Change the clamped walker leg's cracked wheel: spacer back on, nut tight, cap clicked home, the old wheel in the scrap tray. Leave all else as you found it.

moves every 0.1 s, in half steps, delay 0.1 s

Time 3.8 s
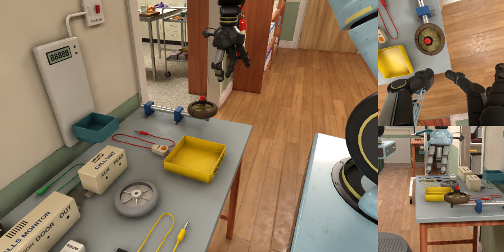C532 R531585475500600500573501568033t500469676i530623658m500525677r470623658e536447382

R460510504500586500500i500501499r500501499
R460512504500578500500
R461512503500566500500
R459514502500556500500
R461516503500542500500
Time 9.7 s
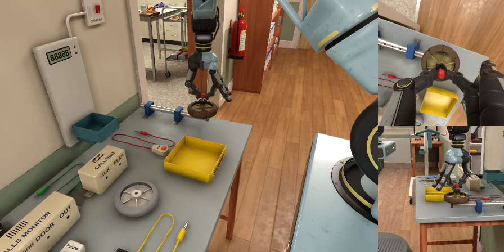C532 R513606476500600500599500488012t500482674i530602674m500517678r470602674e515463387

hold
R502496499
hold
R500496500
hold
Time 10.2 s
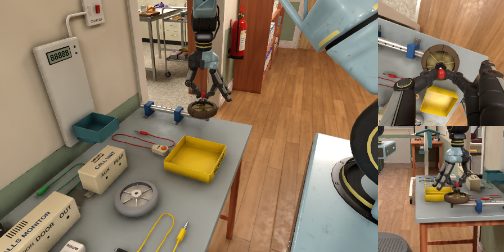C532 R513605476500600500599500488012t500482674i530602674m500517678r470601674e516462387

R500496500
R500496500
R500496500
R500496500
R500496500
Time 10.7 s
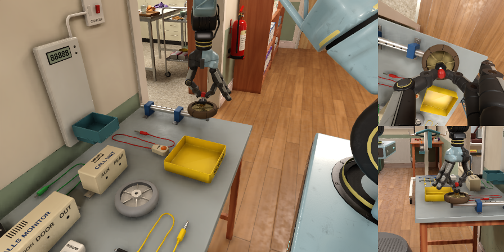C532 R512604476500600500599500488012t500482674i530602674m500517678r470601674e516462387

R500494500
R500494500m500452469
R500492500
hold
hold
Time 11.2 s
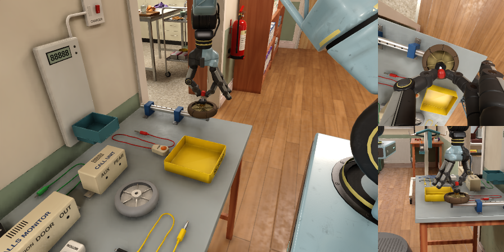C532 R513603476500600500599500488012t500482674i530602674m500517678r470601674e516461386

hold
R505490493500504500500t500525488m500455472
R512480483500510500500t500520491m500462478
R526476463500518500500t500516494m500467483
R541484447500524500500t500514495m500471485
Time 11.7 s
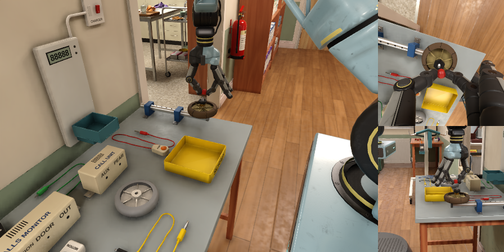C532 R515600472500600500598500482012t500481674i530601674m500517678r470601674e517458383

R555492429500528500500t500513496m500473487
R563498418500528500500t500512496m500475488
R566504412499528498500t500512496m500477489
R566508412499526498500t500512496m500479490
R564522416499522498500t500511496
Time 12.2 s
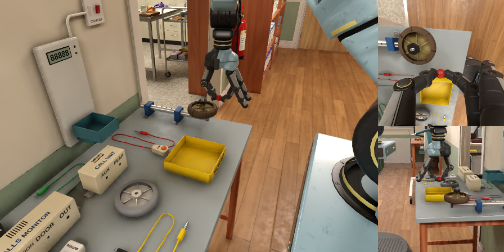C532 R530600453500600500591500459013t500480676i530601674m500516678r470601674e522448373

R559536420498518501500m500480491
R549554436497510499500m500481491
R536568451m500481492
R522586472t500511496
R513598485
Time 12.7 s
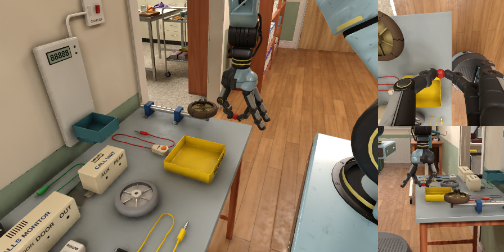C532 R541614438500600500588500452014t500479676i530601674m500516678r470601674e526448377

R505598496
R501588497
R499568498
R500550500
R500532500
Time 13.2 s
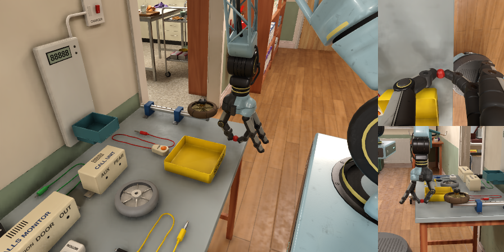C532 R542634438500600499588499452014t500479676i530601674m500516678r470601674e526460392

R500520500
R499510498m500483493
hold
R500510500
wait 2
Rt500505498i500503498m500491497r500503498
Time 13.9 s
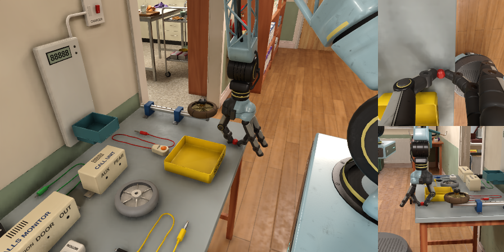C532 R542636438499600500588500452013t500480675i530601674m500517678r470601674e527461394

Rt500499500i500501500m500499500r500501500
Rm500501500
hold
Rt500498501m500501501
Rm500502501
Rt500493501i500505497m500507501r500505497
Rt500487501i500513491m500512501r500513491
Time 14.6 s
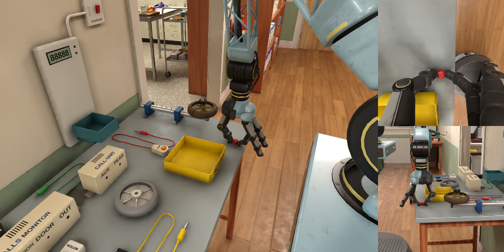C532 R542636438500600500588500452016t500479675i530602674m500518677r470602674e527461394

Rt500481502i500515489m500518501r500515489
Rt500479502i500510493m500519501r500510493
Rt500480502i500511491m500517501r500511491
Rt500483501i500508493m500513501r500508493
R499500498t500492502i500506494m500506502r500506494
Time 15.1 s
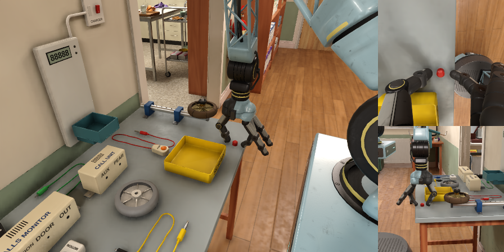C532 R542636438500600500588500452048t500464675i530620661m500535677r470620661e527461394

R499486498t500499501i500503497m500500501r500503497
R500462500t500509500i500497503m500490499r500497503
R500434500t500514498i500494505m500482496r500494505
R498412501t500513497i500492506m500483496r500492506
R498398501t500499501i500504497m500504502r500504497e502438426
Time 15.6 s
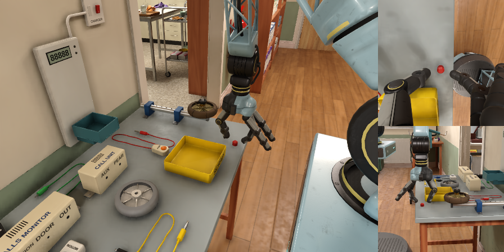C532 R542627438500600500588500452034t500468675i530619661m500525675r470619661e525454385

R492396511t500496501e500444427
R485404523
R467422543500506500500t500498501
R452442561500514500500
R440462578500532500500
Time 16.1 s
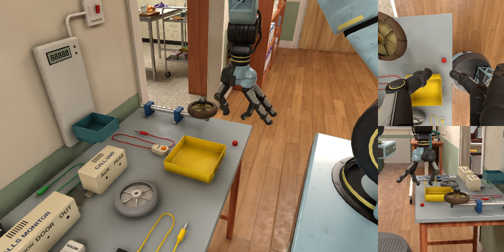C532 R537604443500600500586500449043t500466676i530623658m500532678r470623658e523446372

R432480589499552498500
R427492593499566498500
R427500593500570500500
R435506585501572502500
R443510574503572501500
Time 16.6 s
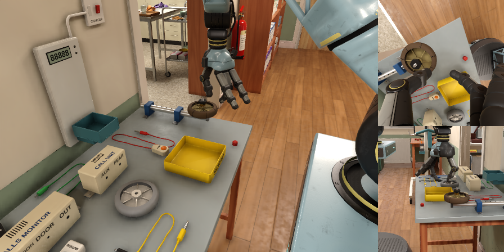C532 R520600465500600499552499415043t500465676i530623658m500532678r470623658e506461377

R456514557503560501500
R471522536503542501500
R487532520501524502500r500502498
R496544506
R498544501
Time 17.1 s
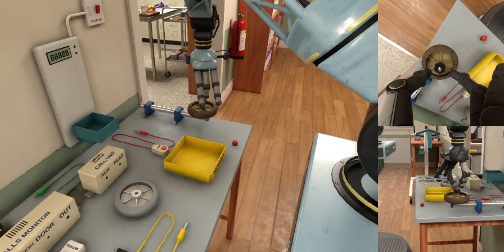C532 R512606476500600499515499401043t500465676i530623658m500532678r470623658e498473382

R500536500
R500520500
hold
hold
hold
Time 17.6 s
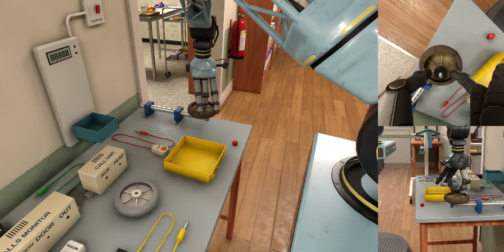C532 R512612476500600499515500401043t500465676i530623658m500532678r470623659e498475384

hold
Rt500502500m500498500r500502498
R502500499t500505500m500495500
Rt500505500m500495500
Rt500505500m500495500
Rt500505500m500495500
Rt500505500m500495500
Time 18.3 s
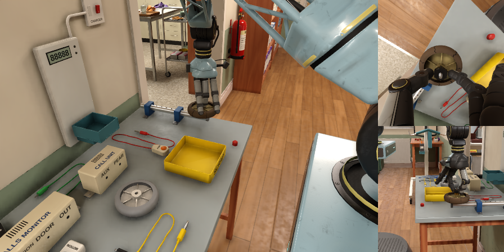C532 R512612476500600500515500401031t500471676i530623658m500525678r470622659e498475384

Rt500501500m500495500
R500500500t500506498i500501499m500491497r500502498
Rt500519493i500498502m500473488r500499501
Rt500530487i500494505m500458477r500495504
R500500500500498500500t500532485i500491507m500454474r500492506
R500498500500488500500t500532485i500491507r500492506
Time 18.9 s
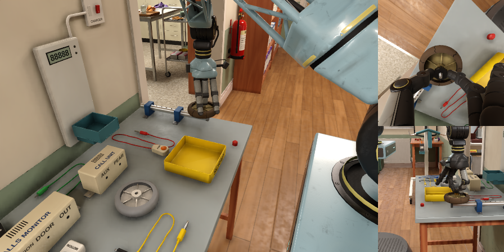C532 R512612476500600499516500401025t500474675i530616665m500522677r470617664e498475384

R502498499502478499500i500494504r500492506
R502498499502468499500t500529487i500497502m500457477r500492505
R500498500500460500500t500527488m500459479r500493505
R500498500500436500500t500529487m500458477r500495503
R500498500500414500500t500531485m500455474r500496502
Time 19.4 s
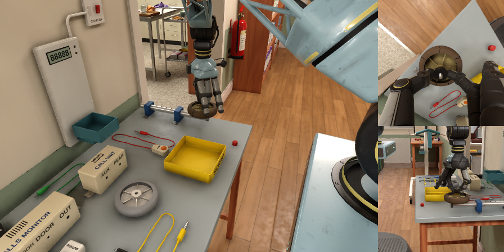C532 R512612476500600500546500411024t500475675i530606672m500522677r470606671e502473385

R500498500500400500500t500531486r500499500
R500498500500396500500r500498501
R500498500500394500500r500496502
R500498500500392500500
R500498500498394501500
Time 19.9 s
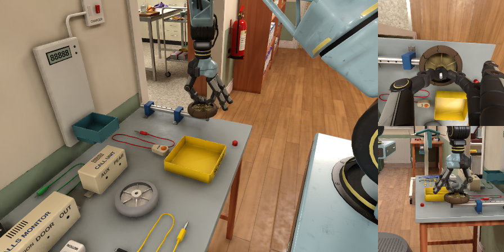C532 R512612476501600500598499480024t500475675i530606672m500522677r470601674e512467389

R500498500499394503500i500502499m500454474r500497501
R500500500499394503500
R500498500501392502500r500497501
R500500500500392500500r500496501
R499500498498390501500
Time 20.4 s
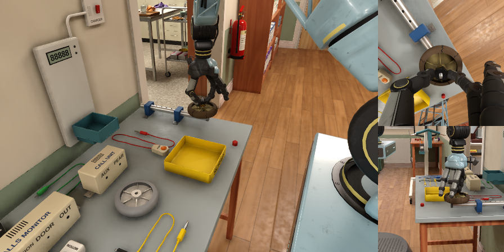C532 R512612476501600500574499567024t500475675i530607671m500522677r470596676e524463393

R499500498498390501500
R499500498498390501500
R499500498498390501500
R499500498498390501500
R499500498498390501500
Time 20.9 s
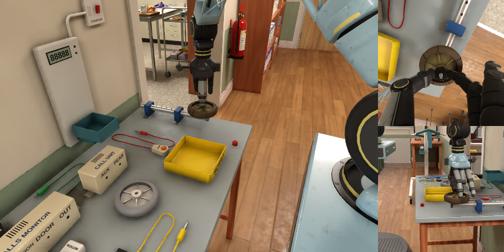C532 R512612476501600500488500599024t500475675i530607671m500522677r470594676e537461398

R499500498498390501500e560500522
R499500498498388501500
R501500497498388501500
R500500496497390499500
R500500496497390499500
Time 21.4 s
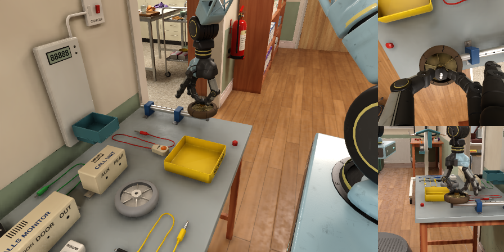C532 R512612476500600501411500547024t500475675i530607671m500522677r470594676e550461403

R500502496497390499500
R500500496498390501500
R500502496498390501500
R503502496497390499500
R503502496497392499500
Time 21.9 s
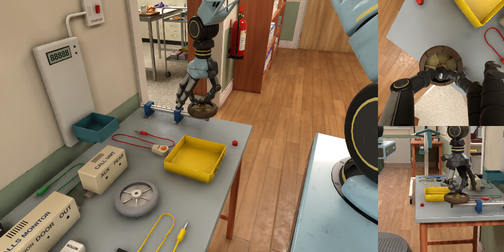C532 R512612476500600500411500454024t500475675i530608671m500522677r470594676e563464408

R503502496497394499500
R503502496500396500500
R503502496500396500500e552522519
R503502496500396500500
R503502496498394501500
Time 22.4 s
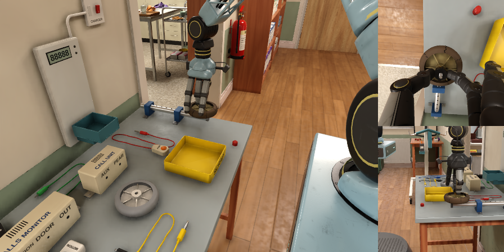C532 R512612476500600500482500402024t500475675i530608671m500522677r470594676e575469413

R503502496498396501500
R503502496498398501500
R504502498500418500500
R502502499500454500500
hold
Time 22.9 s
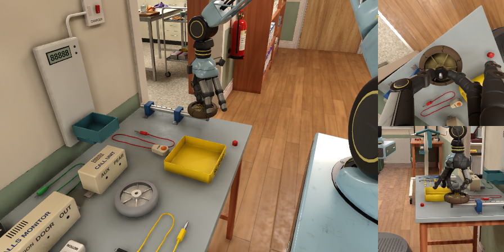C532 R512611476500600500554500416024t500475675i530608671m500522677r470594676e584474416

hold
hold
R502502499500504500500t500518493m500472488
R502502499500506500500t500502500m500497500
R502500499500510500500t500499500m500500501
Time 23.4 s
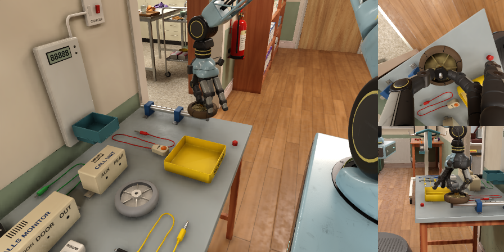C532 R512611476500600500553500415025t500474675i530608671m500523678r470594676e584474416

R500500500500516500500m500501500
R500502500500526500500t500500499
R500500500500538500500t500500499m500500499
R500500500501564497500t500496500i500502499m500504500r500504498
R500498500501588497500t500493500i500509494m500507499r500515493
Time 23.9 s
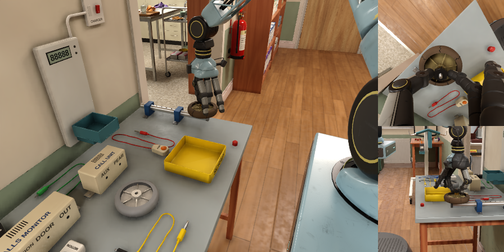C532 R512612476500600500526500403031t500471675i530608670m500526678r470595676e580472415

R500500500502602499500i500507495m500506500r500522488e459478484
R503498501500604500500t500497500i500513490m500503500r500519488
R503498501500604500500r500515489
R497498499500604500500i500509492r500510492
R497500499502606499500i500505496
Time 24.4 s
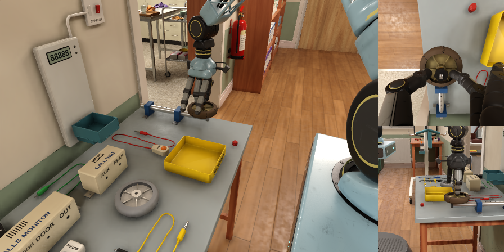C532 R512611476500600500441499419042t500466675i530621661m500531678r470621660e570466410

R502500499501608497500i500505496
R500500500501608497500r500502499
R500500500500608500500i500501499
R500500500500608500500i500501499
R502500499502608499500i500502498
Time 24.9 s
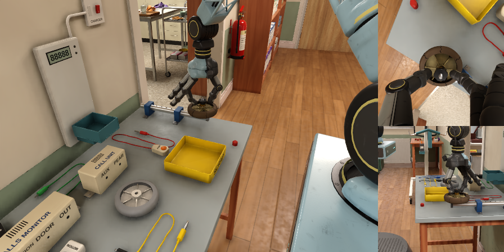C532 R512612476500600499400500501042t500466675i530623659m500531678r470624658e557463406

R499498498502608499500r500501499
R499498498502608499500
R501500502500608500500
R500502500500608500500r500502498e455498486
R499500498500608500500
